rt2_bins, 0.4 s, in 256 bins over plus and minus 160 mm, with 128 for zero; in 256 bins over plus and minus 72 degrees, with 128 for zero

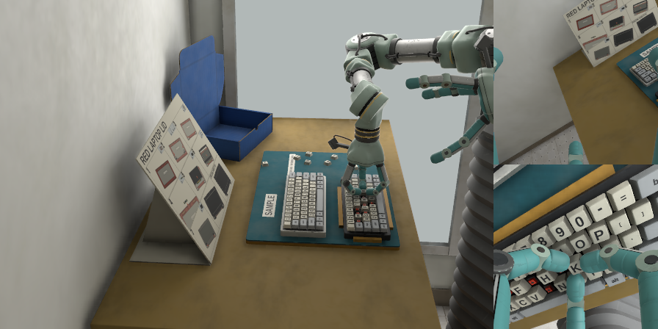R 346 -310 40, 0 1 -100, -100 1 0, 14, tips 0 -15 133, 12 6 132, -14 8 133. L 483 41 402, 68 -63 -37, -67 -74 5, 142, tips 0 82 147, 71 -41 147, -71 -41 147. Camera 1205 839 802, -38 -82 -43, -90 43 -2

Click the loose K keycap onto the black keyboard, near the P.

0 128 128 128 128 128 128 222 128 121 130 134 131 131 122 132 131 128 128 128 128 128 128 0 128 128 128 128 128 128 128 128 128
